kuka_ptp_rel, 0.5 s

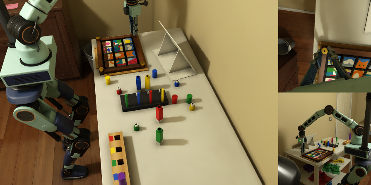R joints -35 52 -6 77 6 51 4, 543 305 853, 0 0 -100, 38 -93 0, 22. Torso joints 356. Base. Camera 384 -1024 1730, 9 68 -73, 98 -17 -4

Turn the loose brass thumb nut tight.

PTP_REL {A1 -7.72, A2 2.01, A3 -13.00, A4 -0.87, A5 13.04, A6 2.35, A7 52.53}
GRIP(8.8)
